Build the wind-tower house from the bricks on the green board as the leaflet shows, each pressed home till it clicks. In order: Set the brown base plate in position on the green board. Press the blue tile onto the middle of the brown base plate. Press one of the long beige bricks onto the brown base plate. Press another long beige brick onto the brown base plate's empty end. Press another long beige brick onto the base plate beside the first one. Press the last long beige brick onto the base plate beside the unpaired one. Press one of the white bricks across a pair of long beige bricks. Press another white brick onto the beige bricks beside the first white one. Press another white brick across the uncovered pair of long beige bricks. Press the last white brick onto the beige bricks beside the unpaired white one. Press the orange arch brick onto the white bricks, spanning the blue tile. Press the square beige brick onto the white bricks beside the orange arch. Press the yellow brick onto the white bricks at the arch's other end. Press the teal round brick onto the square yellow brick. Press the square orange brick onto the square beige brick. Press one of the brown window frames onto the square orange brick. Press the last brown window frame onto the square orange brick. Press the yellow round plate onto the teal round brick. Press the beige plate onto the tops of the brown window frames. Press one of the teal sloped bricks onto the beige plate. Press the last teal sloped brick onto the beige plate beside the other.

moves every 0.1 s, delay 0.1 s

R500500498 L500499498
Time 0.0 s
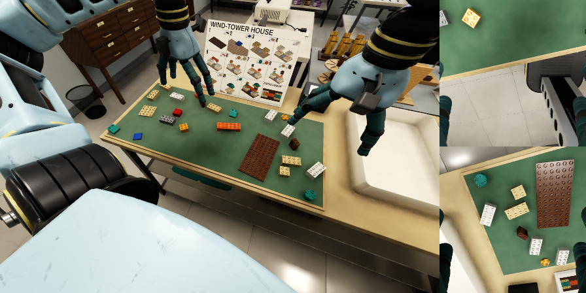C555 R553561304500600500417500556112t519434631i519566631m481566631r481434631e597519242 L478565344500600500583500444112t519566631i519434631m481434631r481566631e410531316 E535555

B501503502
B503512507
L499500500 B506524514
B508535521
B510543527
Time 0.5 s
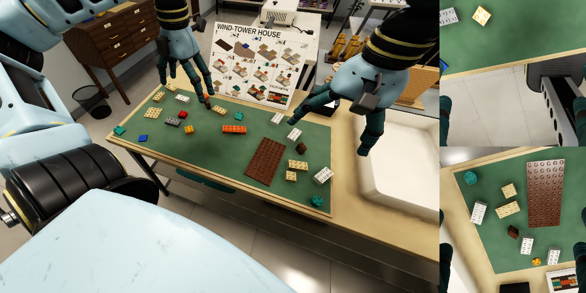C555 R553561304499600500417499556112t519434631i519566631m481566631r481434631e596520244 L478564344499600500583501444112t519566631i519434631m481434631r481566631e408531318 E535555

R496499502 B511550531
B512555533
B513557534
B512556534
B511552532
